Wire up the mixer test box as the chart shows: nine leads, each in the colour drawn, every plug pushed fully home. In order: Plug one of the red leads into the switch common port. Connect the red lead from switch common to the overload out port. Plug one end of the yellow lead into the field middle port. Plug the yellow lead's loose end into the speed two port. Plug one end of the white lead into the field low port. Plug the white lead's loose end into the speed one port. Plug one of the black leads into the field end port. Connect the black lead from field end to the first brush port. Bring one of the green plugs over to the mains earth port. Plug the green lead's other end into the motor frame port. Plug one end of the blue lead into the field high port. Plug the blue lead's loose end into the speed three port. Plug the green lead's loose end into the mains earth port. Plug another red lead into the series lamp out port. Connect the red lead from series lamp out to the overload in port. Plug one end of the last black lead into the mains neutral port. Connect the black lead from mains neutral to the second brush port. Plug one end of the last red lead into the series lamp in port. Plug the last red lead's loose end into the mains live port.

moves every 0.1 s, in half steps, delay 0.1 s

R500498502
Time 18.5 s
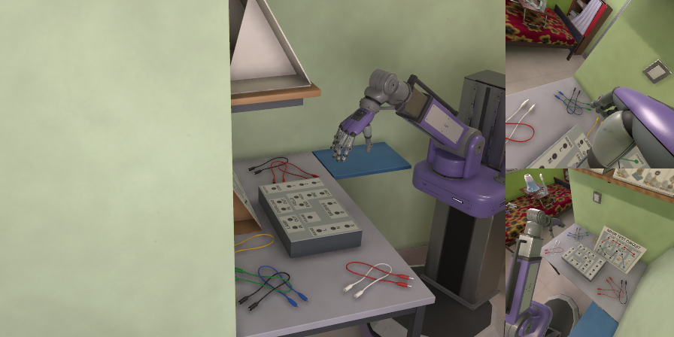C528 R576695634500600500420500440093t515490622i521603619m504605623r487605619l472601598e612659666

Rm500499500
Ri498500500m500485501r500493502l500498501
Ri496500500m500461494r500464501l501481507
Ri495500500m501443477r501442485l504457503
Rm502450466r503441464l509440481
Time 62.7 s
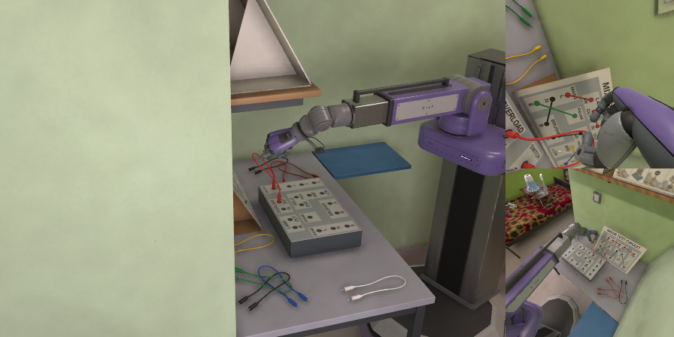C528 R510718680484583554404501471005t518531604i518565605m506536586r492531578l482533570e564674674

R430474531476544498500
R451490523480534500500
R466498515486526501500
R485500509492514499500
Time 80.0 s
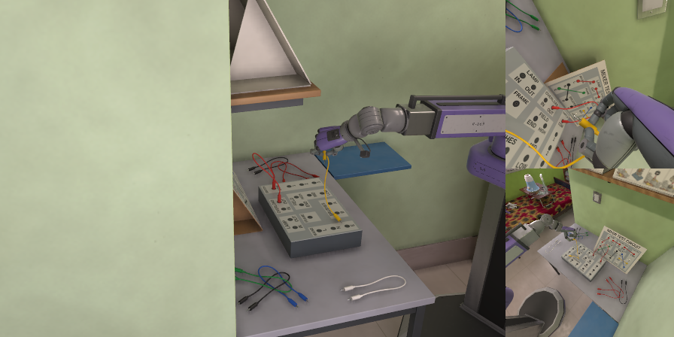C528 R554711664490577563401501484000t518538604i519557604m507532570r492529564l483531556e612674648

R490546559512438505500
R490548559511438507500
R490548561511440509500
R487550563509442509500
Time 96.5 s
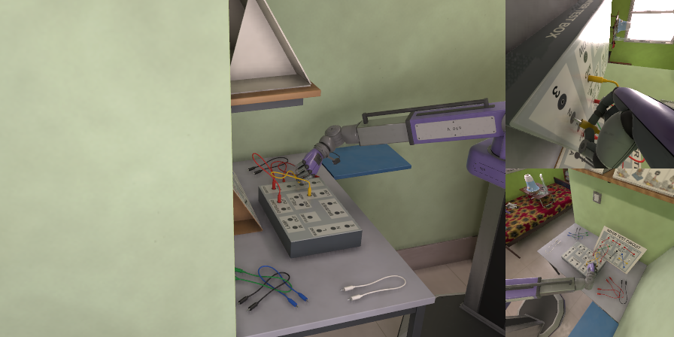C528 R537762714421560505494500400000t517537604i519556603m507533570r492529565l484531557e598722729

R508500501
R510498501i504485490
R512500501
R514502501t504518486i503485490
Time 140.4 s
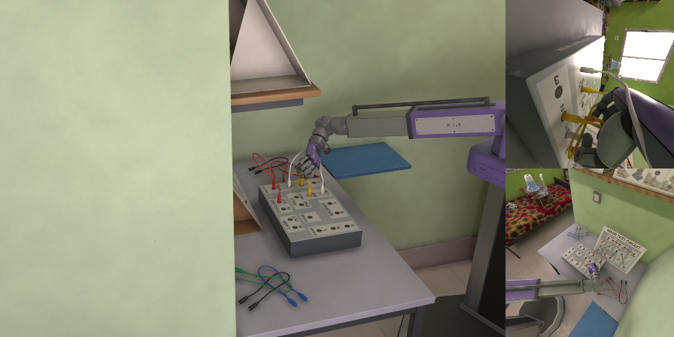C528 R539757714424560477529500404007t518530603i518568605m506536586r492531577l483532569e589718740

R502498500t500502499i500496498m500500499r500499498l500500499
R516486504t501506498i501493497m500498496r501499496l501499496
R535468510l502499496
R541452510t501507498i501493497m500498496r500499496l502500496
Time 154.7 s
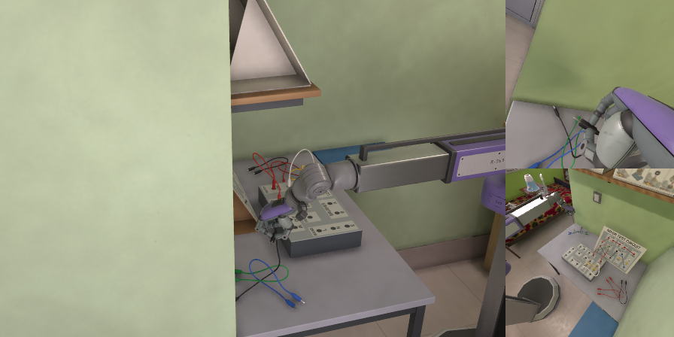C528 R514721568505598517402502519000t517537604i519556603m507532570r492529565l483531556e563672567

R524426503530456497500
R524430501530456499500
R524434501530458503500
R524434503530458505500
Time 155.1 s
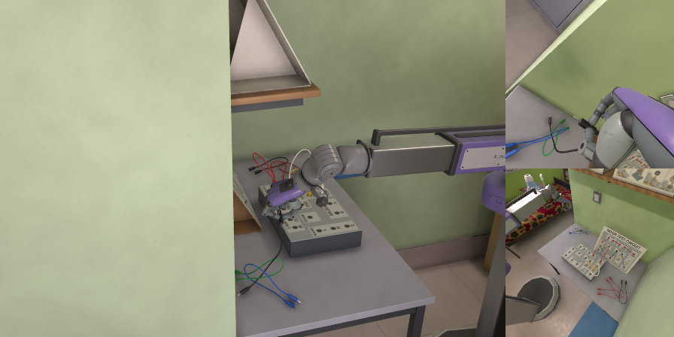C528 R518708569499593536400502492000t518537604i519556603m507532570r492529565l483531556e570661566

R524436503529458507500
R526436503529456509500
R528436505529458511500
R532434505527458515500
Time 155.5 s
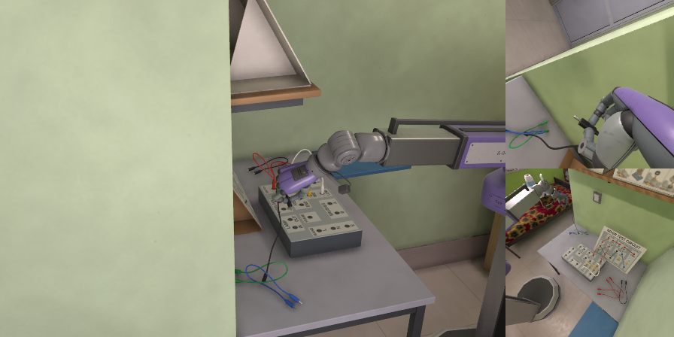C528 R522694569480583551407501463000t518537604i519556603m507532570r492529565l483531556e581654567

R532434505524460517500i503485490
R533432508522462517500
R533438510517470512500
R531448509511480509500
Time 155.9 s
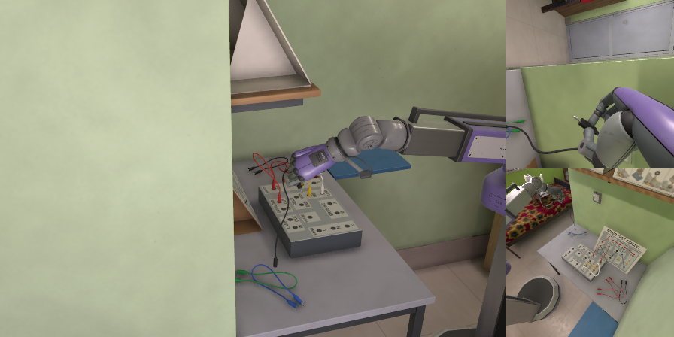C528 R528679571455570556422500437000t518537604i520556603m507532570r492529565l483531556e593648572

R521466506506490505500
R510484503
hold
hold
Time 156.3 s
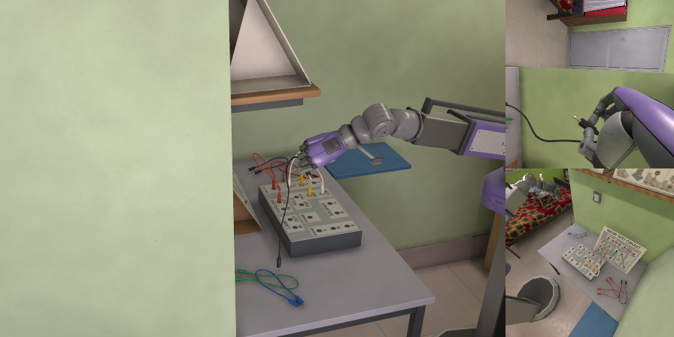C528 R531674571451567555426500433000t518537604i520556603m507532570r492529565l483531556e596645574

R502498502
hold
hold
hold
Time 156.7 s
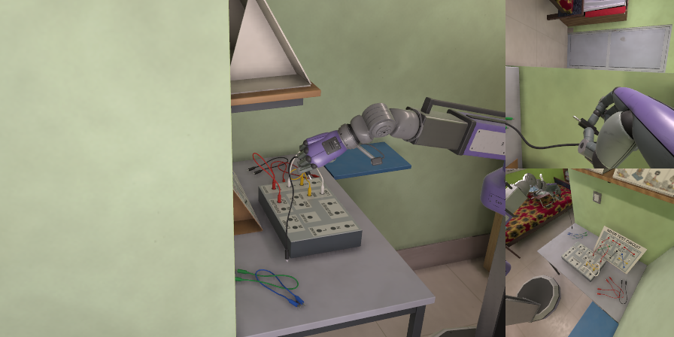C528 R531674571451567555425500433000t518537604i520556603m507532570r492529565l483531556e596645574

R502498502
hold
hold
hold
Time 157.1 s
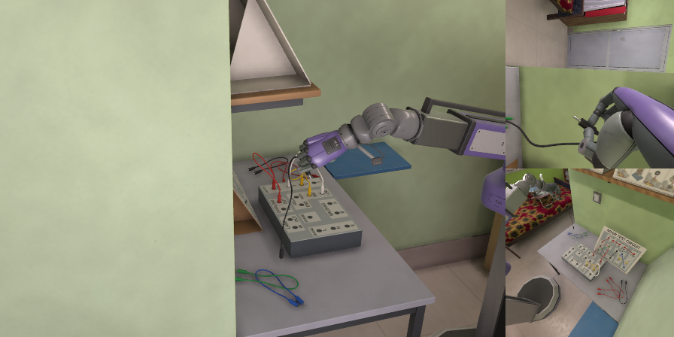C528 R531674571451567555425500434000t518537604i520556603m507532570r492529565l483531556e597645574

hold
hold
hold
R498510520
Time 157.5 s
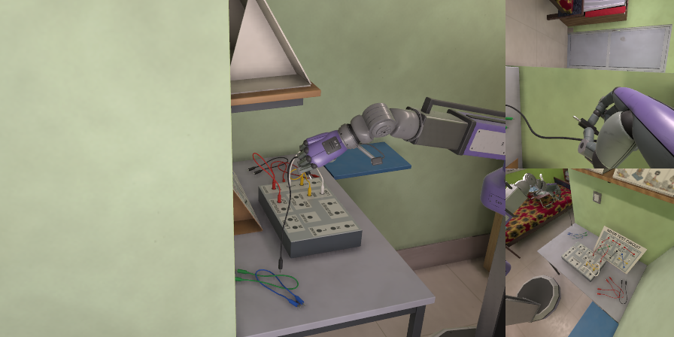C528 R531674571451567555425500434000t518537604i520556603m507532570r492529565l483531556e597645574

R491522541502498502500
R485536563504488504500
R483546579504478504500
R480550594505468507500
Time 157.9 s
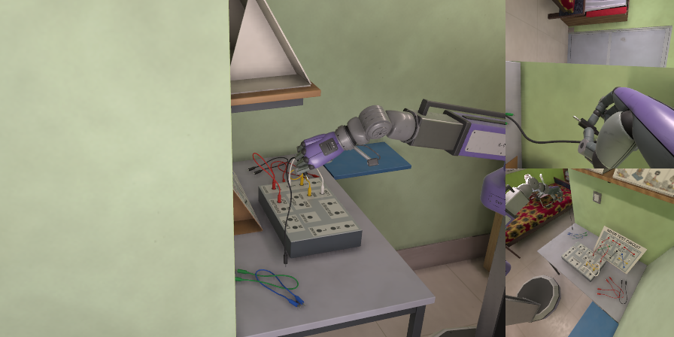C528 R528681582445565553431500428000t518537604i520556603m507532570r492529565l483531556e596652585

R472548606507462509500
R462532613505472509500t503518486
R454516612
R450518605
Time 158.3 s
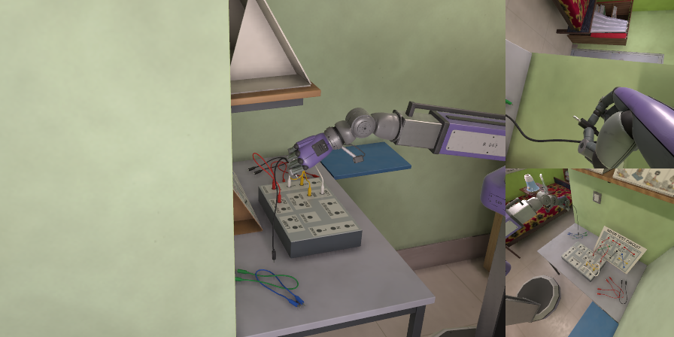C528 R521688601433561544445500416000t518537604i520556603m507532570r492529565l483531556e591660609

R455534596
R474568572
R495596550
R513602548
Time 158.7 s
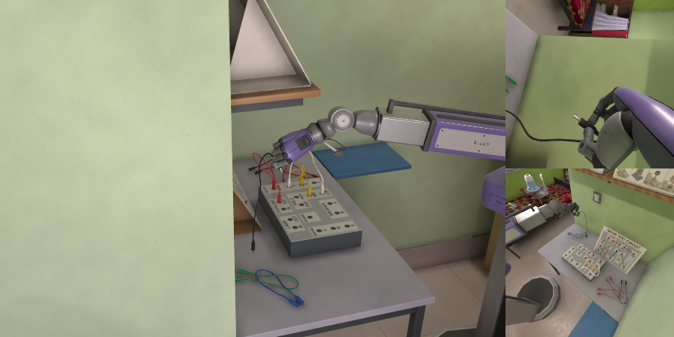C528 R513702620433561543445500416000t518537604i520556604m507532570r492529565l483531556e585671622

R525594563
R533574584
R538558599
R539546607
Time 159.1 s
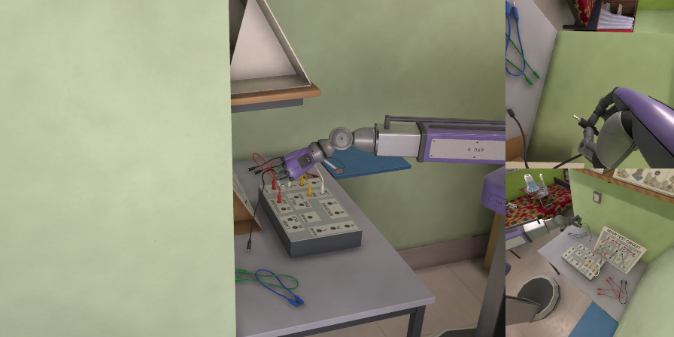C528 R519718636433560544445499416000t518537604i520556604m507532570r492529565l483531556e591684636

R538540609
R539540607
R539544607
R537552605
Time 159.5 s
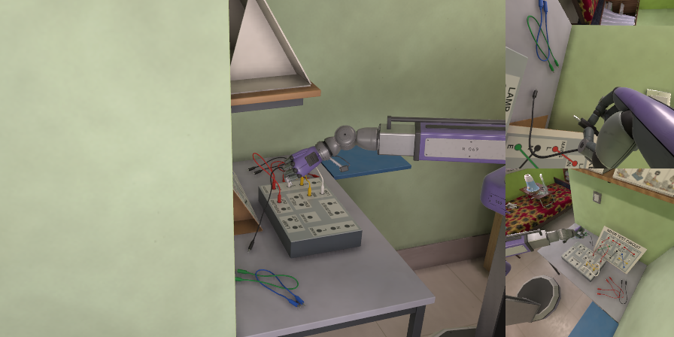C528 R527727658433560543445499416000t518537604i520556604m507532570r492529565l483531556e598692654

R534560598
R532572590
R530580580
R524586561
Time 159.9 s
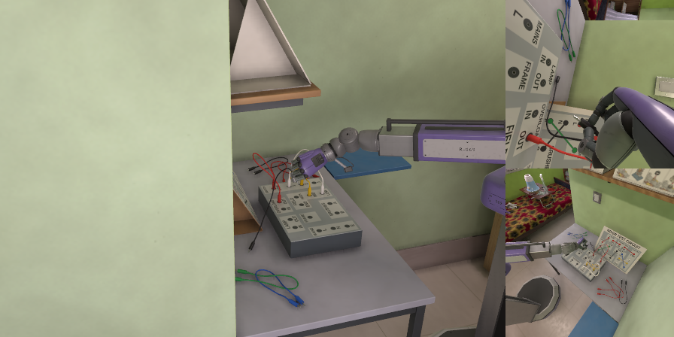C528 R533740675433560543445499416000t518537604i520556604m507532570r492529565l483531556e603704670

R516586542
R508574519
R505558507
R502532500
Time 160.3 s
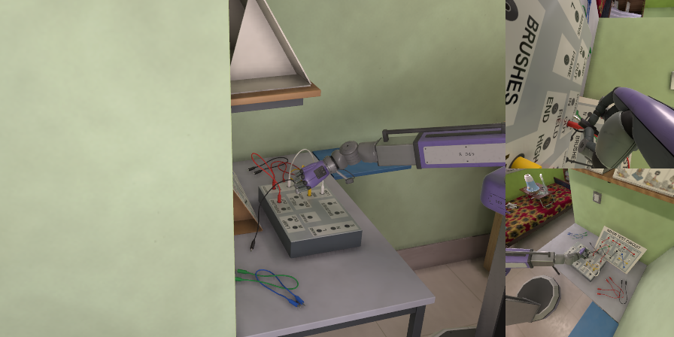C528 R536757683433560543445500416000t518537604i520556604m507532570r492529565l483531556e604717675

hold
hold
hold
hold
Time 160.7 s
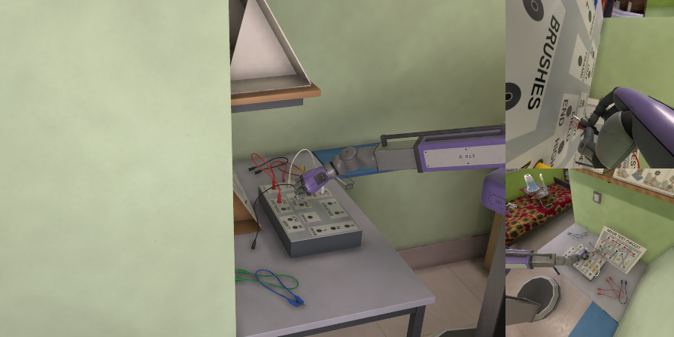C528 R536759683434561544445500416000t518537604i520556604m507532570r492529565l483531556e604718675

hold
R500498496
hold
hold
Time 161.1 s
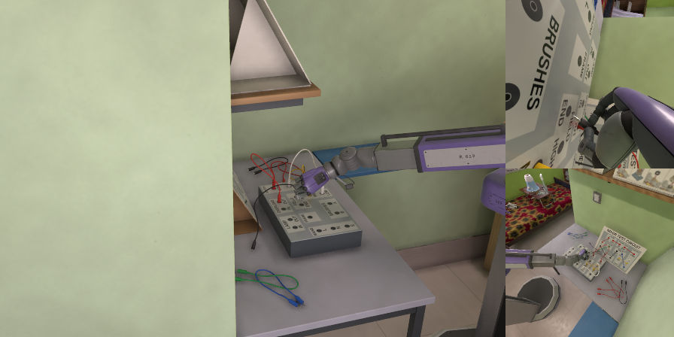C528 R536759683434561544445500416000t518537604i520556604m507532570r492529565l483531556e604718674

hold
hold
hold
R498502496
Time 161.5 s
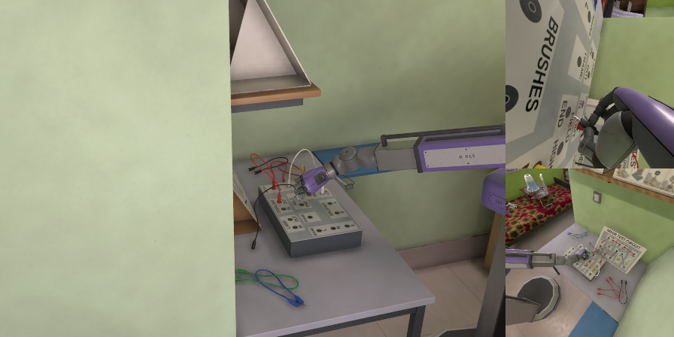C528 R536759683434561544445500416000t518537604i520556604m507532570r492529565l483531556e604718674

R499506494
R498508496
R500508498
R500508500
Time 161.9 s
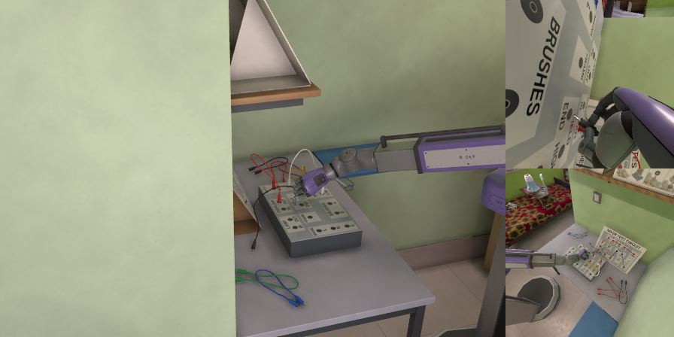C528 R535761682434561544445500417000t518537604i520556604m507532570r492529565l483531556e603720674

R502508498
R504504496
R509500495
R511498493
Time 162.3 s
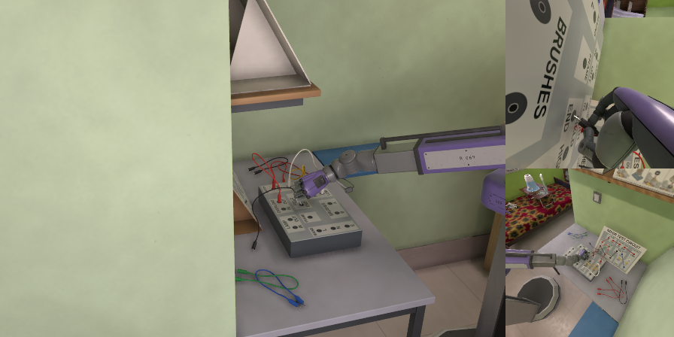C528 R536762682434561544445500417000t518537604i520556604m507532570r492529565l483531556e604720673

R511498493
R511500491
R511502491
R511502491
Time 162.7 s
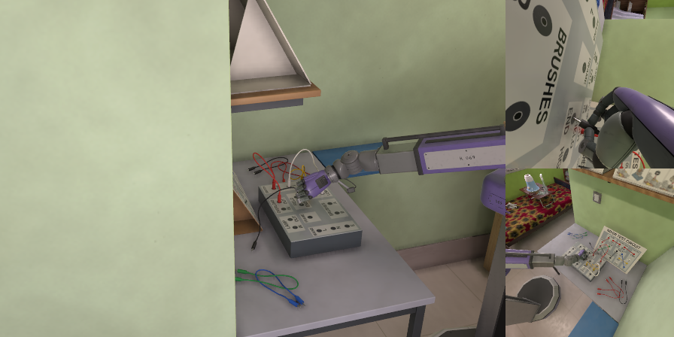C528 R538761680434561544445500417000t517538604i520556604m507532570r492529565l483531556e606720672

R511504491
Rt504519485i503485490
hold
hold
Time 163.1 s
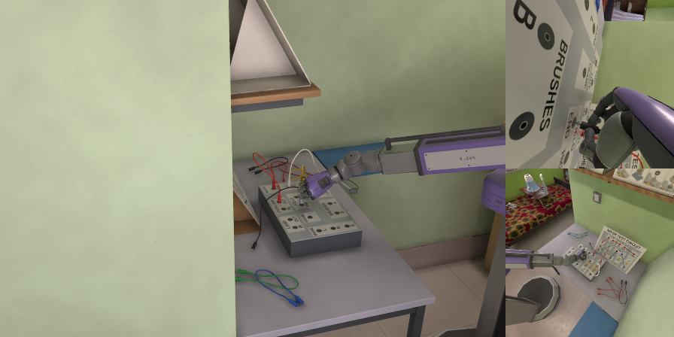C528 R539761680434561544445500417000t517538604i519556604m507532570r492529565l483531556e607720671

hold
R502506498
R502508498
R502508498
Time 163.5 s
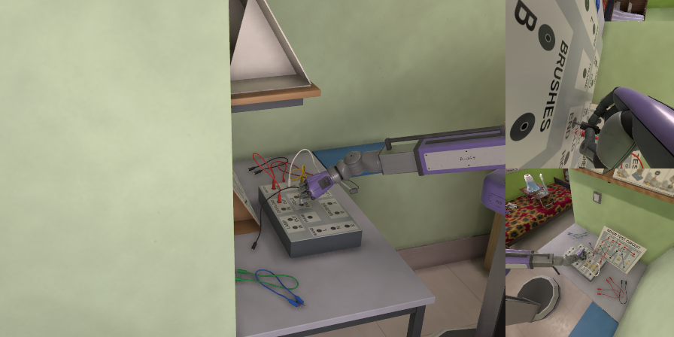C528 R539762679434561544445500417000t517538604i519556604m507532570r492529565l483531556e607721671

R500508498
R500510498
R500510498
R500512498
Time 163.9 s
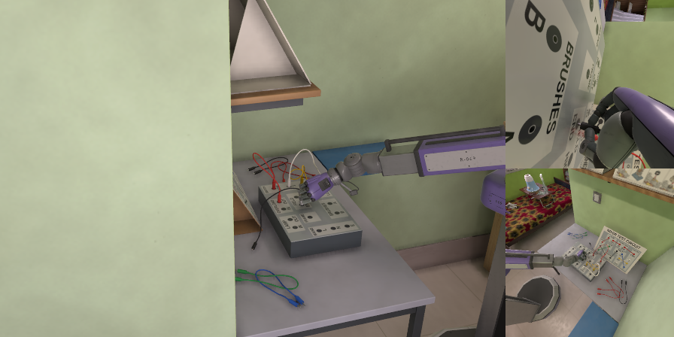C528 R539763679434561544445500417000t516538604i519557604m507532570r492529565l483531556e607722671

R500512500
R500512500
hold
hold
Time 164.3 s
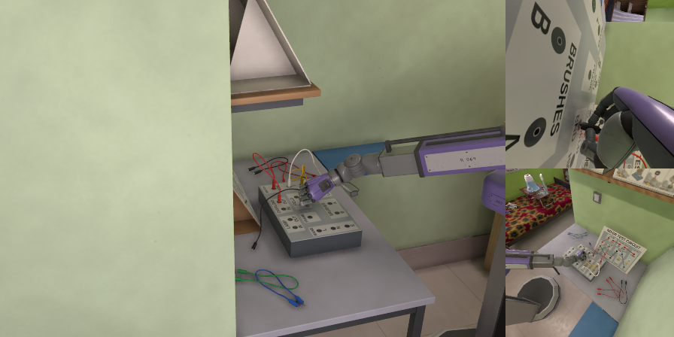C528 R540764679434561544445500417000t516538604i519557604m507532570r492529565l483531556e607723671

hold
hold
Rt506519485
R500506500
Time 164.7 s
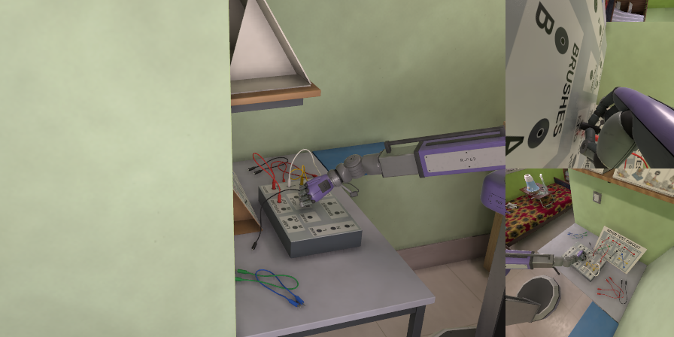C528 R539765679434561544445500417000t516538604i519557604m507532570r492529565l483531556e607723671

R500508500
R498510500
hold
hold
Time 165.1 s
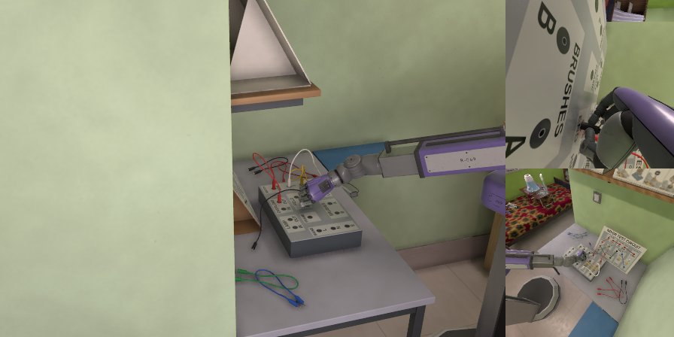C528 R539765679434561544445500417000t516538604i519557604m507532570r492529565l483531556e607723671

hold
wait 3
R498504500t504511493i502491495r500500499
R498502500t500501499i500499499r500500499l500500501
R500502500t500499500i500501500r499500500l499500500
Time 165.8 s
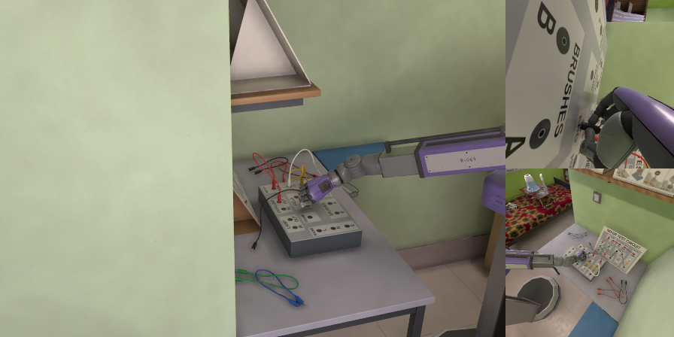C528 R539765679434561544445500416000t516537604i519557604m507532570r492529565l483531556e607723671

R502500498r499500500l501500500
R513486491t500499500i500501501r500500499l501500500
R526470483t500498500r501500500
R539456474t500495500i499505501m500500503r500500502l500500502
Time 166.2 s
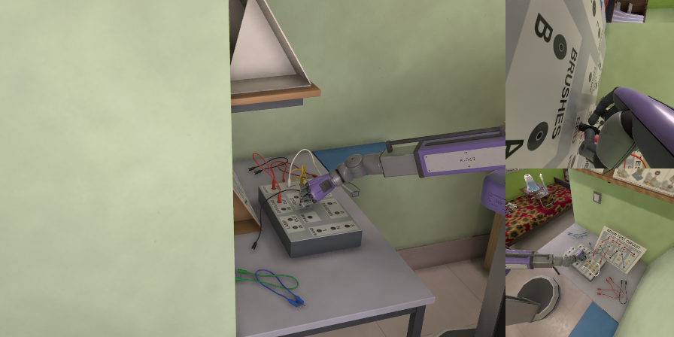C528 R543761677434561544445500417000t516535604i519559605m507532570r492529565l483531556e610720670

R544448469t501493501i499508501m500502508r500500503l500500505
R535448474498500498500t501493500i499508500m500502511r499502509l499501510
R520450478495502493500m500502511l500500506
R507440475488506485500t500499499m499502507r499501506
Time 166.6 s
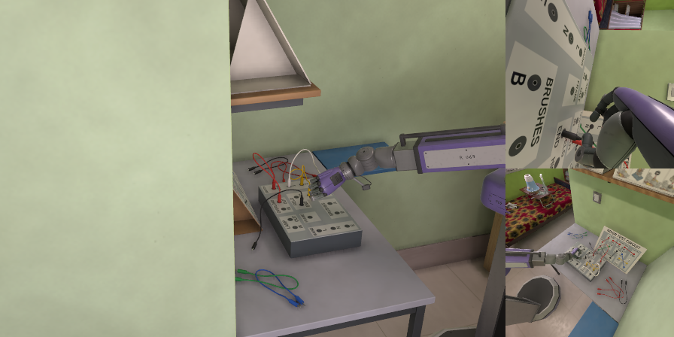C528 R549751672436564543444500417008t517528604i518567605m507534583r491530574l482531564e617711665

R498428466483512474500m499502505r500501503l500500505
R486416458476516465500r500501503l500502506
R477414455470518463500m500501502
R474424459470518465500l500501502
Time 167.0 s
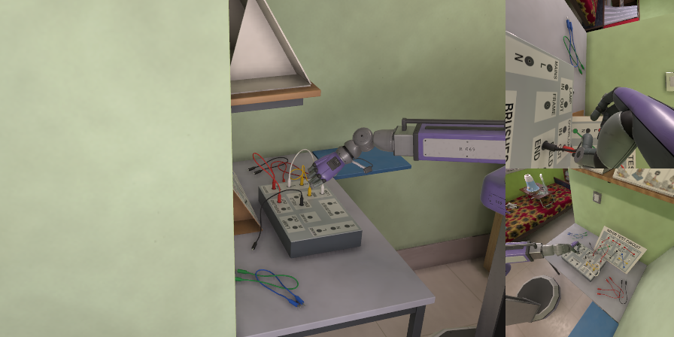C528 R548737664455581537437500423009t517528604i518568605m506536586r491531578l482532569e609691660

R476438463471516469500l500500502
R483462474477512475500
R488480483482510482500
R495494491489506491500
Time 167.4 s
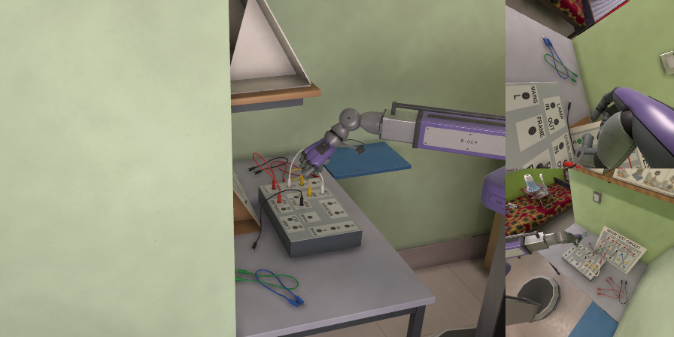C528 R544728658475594525429500430009t517528604i518568605m506536587r491531578l482532570e598680659

hold
hold
R500498500500498500500
hold
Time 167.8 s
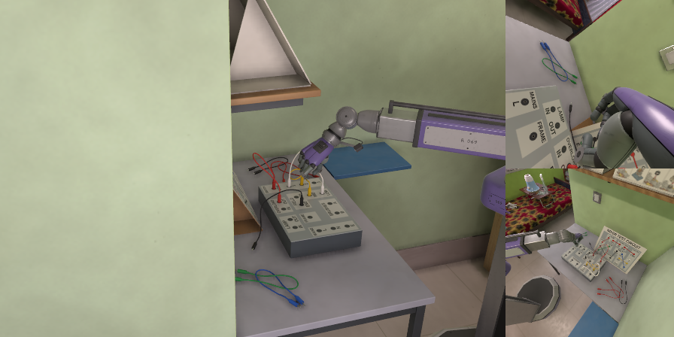C528 R544728658476594524429500430009t517528604i518568605m506536587r491531578l482532570e597680659

hold
R500478500
R498454498
R492428495
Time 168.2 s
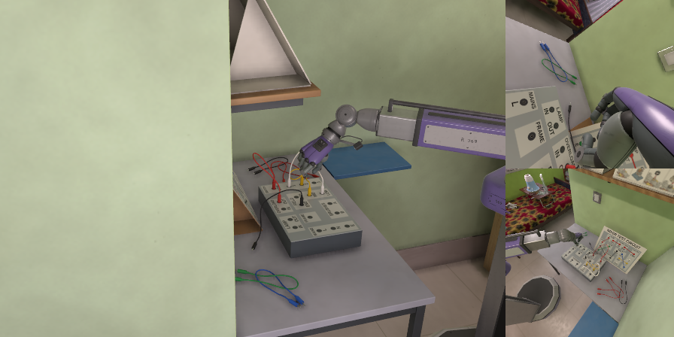C528 R544724658476594524429500429009t517528604i518568605m506536587r491531578l482532570e597676660

R485412494500502500500
R473402491498508498500
R461396488496516496500
R451404485491532491500
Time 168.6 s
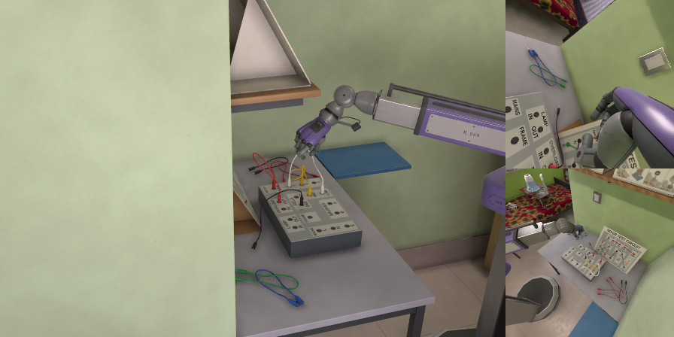C528 R537702656480595524424500436009t517528604i518568605m506536587r491531578l482532570e591660658

R445420484487548489500
R444440482485556490500
R445458484483556492500
R447474484481558494500
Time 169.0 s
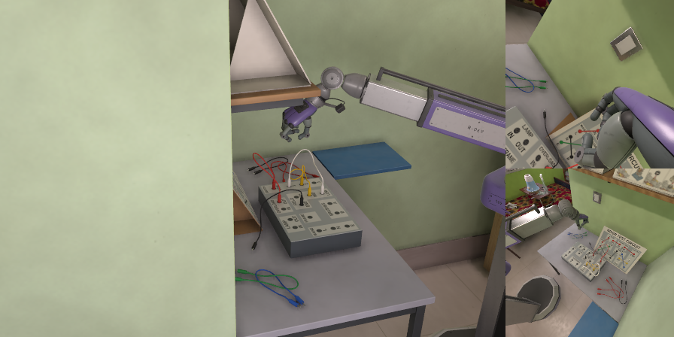C528 R528691652494598518406501465009t517528604i518568605m506536587r491531578l482532570e579647651

R449488486481556494500
R451502487482556496500
R451516487482558498500
R451536487480558502500
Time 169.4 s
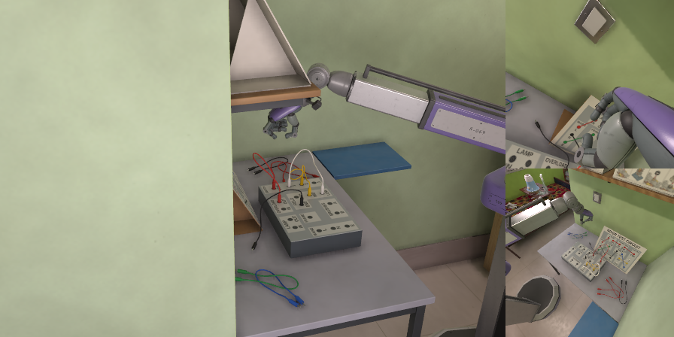C528 R516692649503600503401503510009t517528604i518568605m506536587r491531578l482532570e568646645

R451556487479556504500
R457580487483552504500
R463598488485546504500
R469612489489530505500
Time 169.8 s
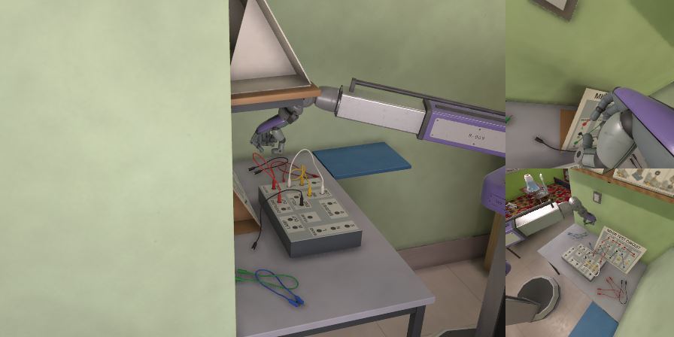C528 R508707646500600491408504540009t517528604i518568605m506536587r491531578l482532570e559660640

R477616491496516504500
R485618494
R490616495
R492618497
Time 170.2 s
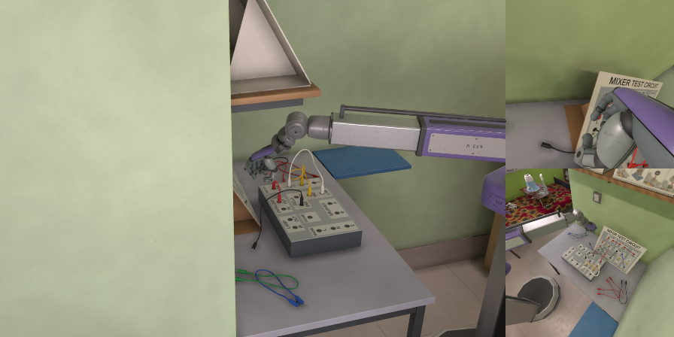C528 R503731645499599489411504546009t517528604i518568605m506536587r491531578l482532570e556681638

R494616497
R496618498
R498616498
R500608498
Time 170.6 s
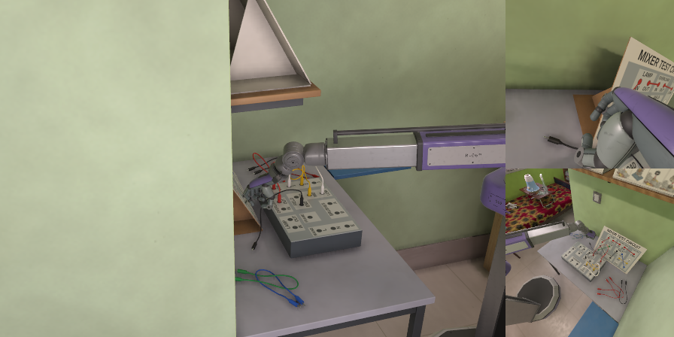C528 R502756644498599489411504546009t517528604i518568605m506536587r491531578l482532570e554702638

R502596500
R502576500
R502556500
R502530498
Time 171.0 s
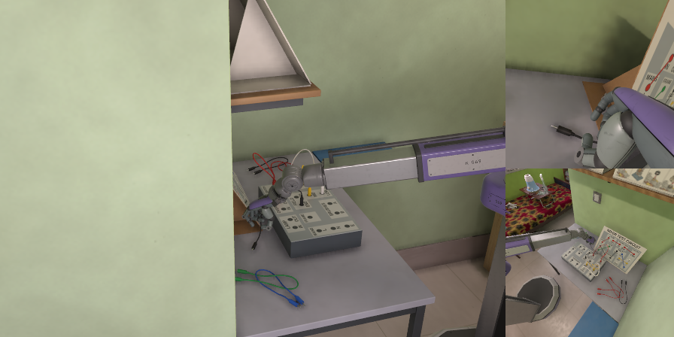C528 R502774644498599489411503546009t517528604i518568605m506536587r491531578l482532570e554717638

R502510500
hold
hold
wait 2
R497508492
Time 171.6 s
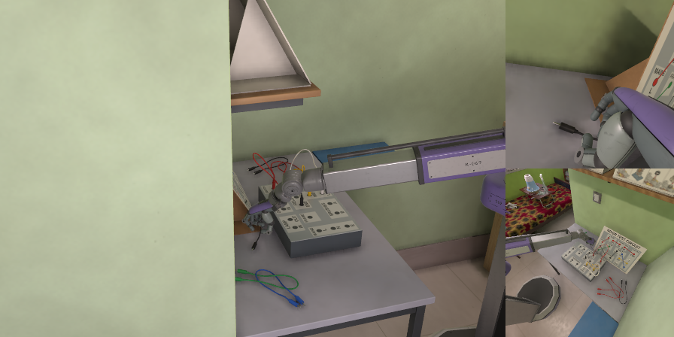C528 R502774644498599489411503546009t517528604i518568605m506536587r491531578l482532570e554718638

R492522485500498500500
R488534479500494500500
R486536478500494500500
R492536485500496500500
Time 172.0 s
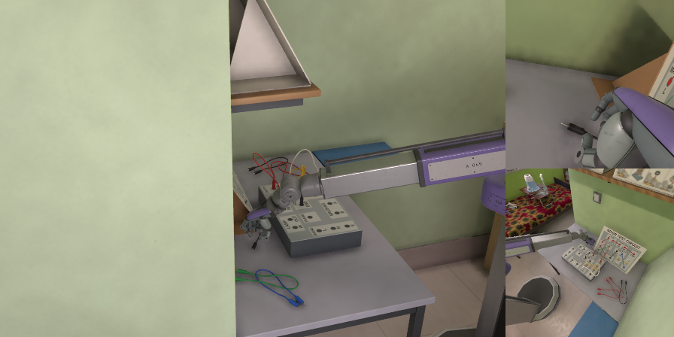C528 R500781641499599489410503543009t517528604i518568605m506536587r491531578l482532570e551724635

R497534494
R500524498
R502514500
hold
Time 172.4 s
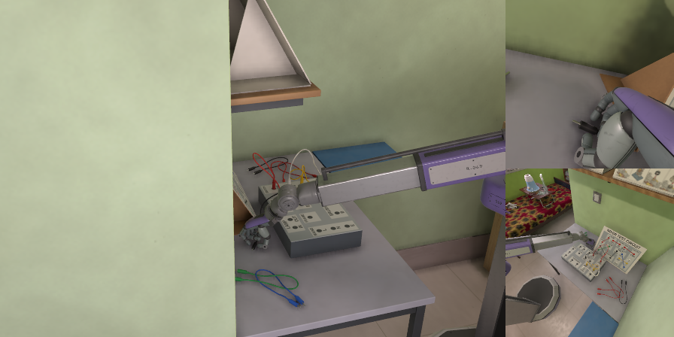C528 R499786640498599489410503543009t517528604i518567604m506536587r491531578l482532570e550728635

R504504500500498500500
Rt500501500i499499501
Rt501505500i500496500
Rt500505500
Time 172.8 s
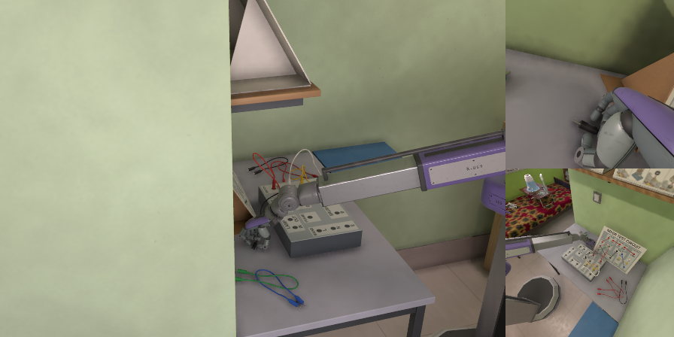C528 R499786640498599489409503542007t517530604i518566604m506536587r491531578l482532570e551729635

Ri500496500
Ri500496500
R502502498t500501500
Rt500502500i500496500
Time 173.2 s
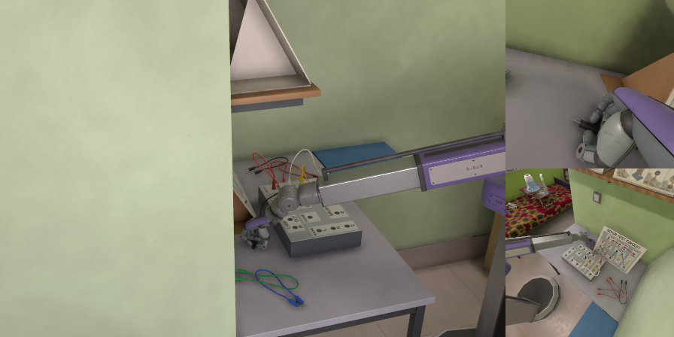C528 R499786640498599489409503542000t517534604i519561603m506536587r491531578l482532570e551729635

Rt500503500i500496500
Rt500503500
Rt501500500i500499500
Rt501502498i501498498m500499498r500499497l501500498
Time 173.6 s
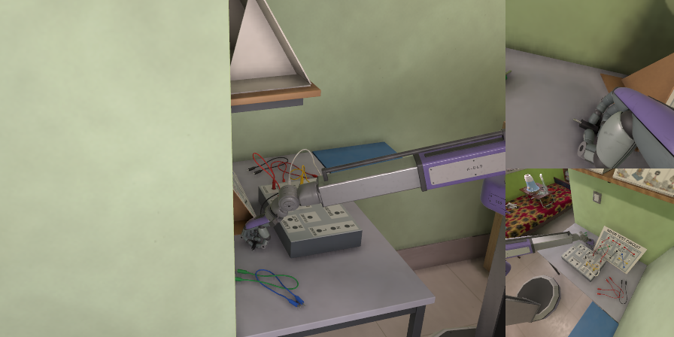C528 R499786640498599489409503542000t517535604i519559604m506536587r491531578l482532570e551729635

Rt501505497i501495497m500498496r500499496l502499496
Rm500498496r500499496
Rt500505498i501494498m500498496r500499496l502499496
Rt500505498m500498496r500499496l501499496
